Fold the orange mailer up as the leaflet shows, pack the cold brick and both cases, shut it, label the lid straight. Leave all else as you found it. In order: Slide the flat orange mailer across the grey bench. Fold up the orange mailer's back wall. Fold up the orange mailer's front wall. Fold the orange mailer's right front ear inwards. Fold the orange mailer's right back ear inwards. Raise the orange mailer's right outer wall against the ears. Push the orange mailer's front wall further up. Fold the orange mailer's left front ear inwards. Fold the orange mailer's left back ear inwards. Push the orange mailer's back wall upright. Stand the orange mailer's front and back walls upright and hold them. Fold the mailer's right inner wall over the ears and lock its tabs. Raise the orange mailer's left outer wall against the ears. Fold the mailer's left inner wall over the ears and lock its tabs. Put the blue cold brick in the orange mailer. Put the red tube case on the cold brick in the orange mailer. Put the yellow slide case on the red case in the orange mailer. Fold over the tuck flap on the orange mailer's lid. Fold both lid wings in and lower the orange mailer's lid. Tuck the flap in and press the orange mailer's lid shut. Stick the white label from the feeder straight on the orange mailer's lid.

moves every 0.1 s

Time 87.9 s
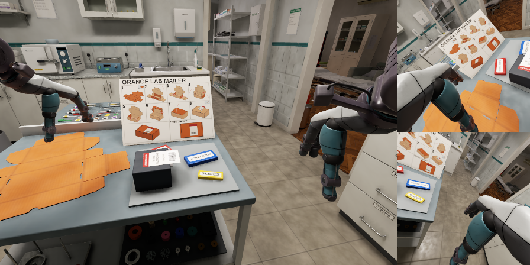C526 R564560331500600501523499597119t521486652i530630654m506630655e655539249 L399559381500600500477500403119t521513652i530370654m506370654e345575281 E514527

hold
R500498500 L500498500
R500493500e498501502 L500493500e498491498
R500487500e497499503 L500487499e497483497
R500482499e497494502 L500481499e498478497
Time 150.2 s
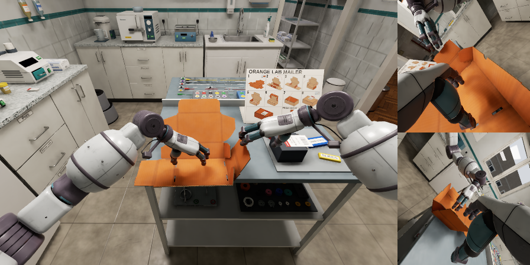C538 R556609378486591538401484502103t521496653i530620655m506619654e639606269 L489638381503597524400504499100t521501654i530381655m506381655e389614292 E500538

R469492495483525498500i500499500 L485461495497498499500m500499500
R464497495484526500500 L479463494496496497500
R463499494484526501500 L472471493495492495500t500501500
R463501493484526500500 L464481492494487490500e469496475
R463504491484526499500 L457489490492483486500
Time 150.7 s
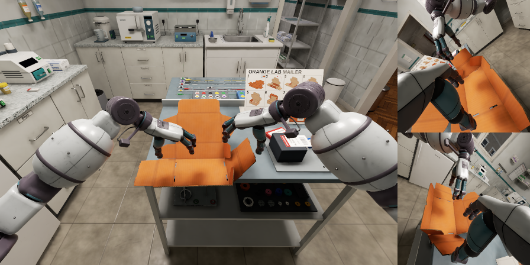C538 R538608373499599512414493551102t521496653i530619655m506619654e631606281 L475622377511598517402514483103t522503653i530380655m506380654e378609288 E500538

R463509488485525499500 L451496488491479483500
R464514485487524499500 L450500487491477481500
R465518482487523498500 L454502487490476481500
R465521481487522497500 L461503487488476483500
R466525483487522497500 L472506487486475485500
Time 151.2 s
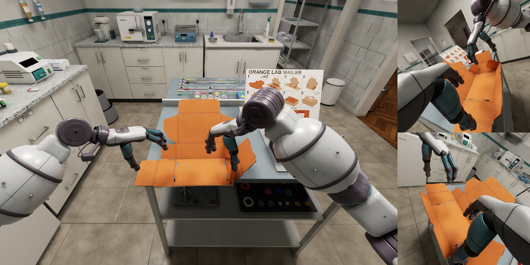C538 R519616364502599486444513582102t521496653i530619655m506619654e617611291 L453621370536593509427534441103t522503653i530380655m506380654e361612261 E500538

R469528485489521497500 L482509487484474486500
R476532490492518498500 L491510487483474487500
R483536495496514498500 L496510487482474488500
R490536503499510498500 L499510486481473489500
R495531511500506498500 L498510486481473489500e502511476
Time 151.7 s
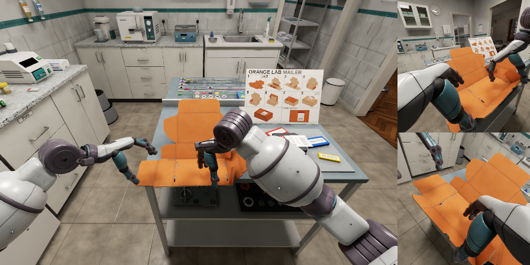C538 R509633362500597476469523592102t522496653i530619655m506619654e605620291 L450626362554584502472520406103t522503653i530380655m506380654e355614244 E500538

R497525514500503499500 L498510486481474489500
R499520513 L498511486481475489500
R500518508 L499507491487482492500
R500518503t500502501 L500503496
R500512500
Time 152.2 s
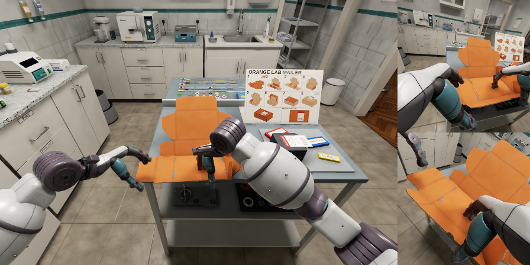C538 R508642367500597477471522593101t522496653i530619655m506616653e602623290 L449629358565576503504500400103t522503653i530380655m506380654e358620235 E500538

Rm500503501
hold
R501509499m500504502
Rm500505502
Rm500506502
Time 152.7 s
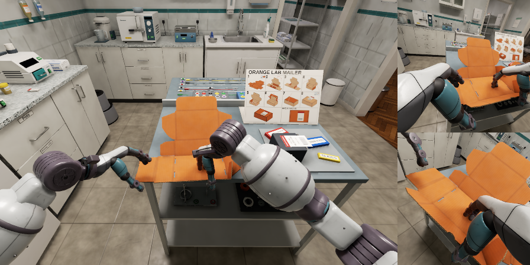C538 R508642367500598479471520593100t522497654i530619655m506616653e603623290 L449629358564577503503501400103t522503653i530380655m506380654e358620235 E500538

Rm500507502
Rm500508502 L500500502
hold
Rm500509502
L501501502
Rm501510502
Rm501511502 L501504506499499501500
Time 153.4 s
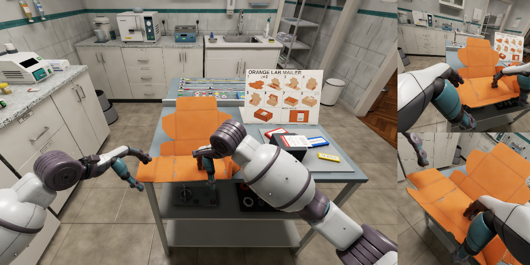C538 R508642367500598480471520594101t522497654i530619655m506617654e603623290 L450628358564577503503501400103t522503653i530380655m506380654e358620236 E500538

L502511516499499505500
Rm500512501 L504518524499499507500
L504521528500499508500
Rm500512501 L503522524500499508500
L502522517500499506500
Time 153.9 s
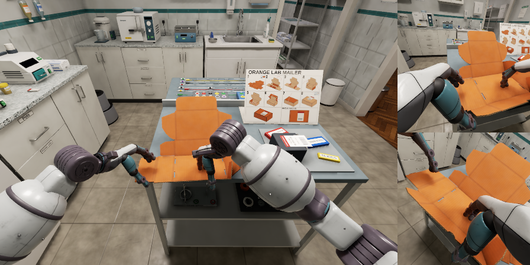C538 R508642367501598480471520594101t522497654i530619655m506617655e603623290 L451637368555583503505500400103t522503653i530380655m506380654e364623246 E500538

Rm500513500 L501522510500499503500
Rm500514500 L500523505
R500508500 L500520502
R500502500m500515500 L500512502
R500497503
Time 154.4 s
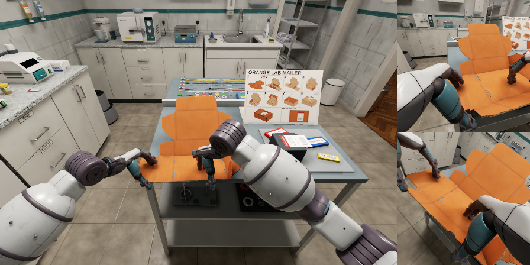C538 R508641366501598479471520594103t522497654i530619655m505621655e603623290 L451645371553585505506502400102t522503653i530380655m508381654e366626246 E500538

R499496508 Lm498499501
R498497512497499500500m501504499
R497498513499498500500m500498499 Lm497497502
R497500513m500490500
R497504511500499500500t499501499m500490500 Lm496496501
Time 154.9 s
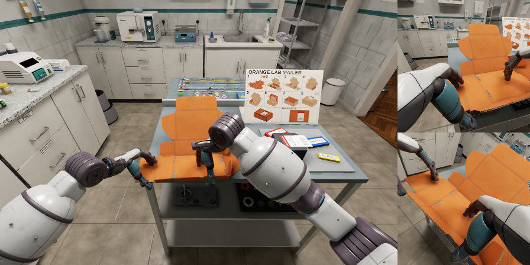C538 R507640371501597476469523592107t522496654i530619655m506627654e600621294 L451645371553585506506503400101t522503653i530380655m507383654e366626245 E500538

R498508508m500492500 Lm496496501
R499513505 Lm496495501
R500515502t500504501
Rt500504501
R501510500
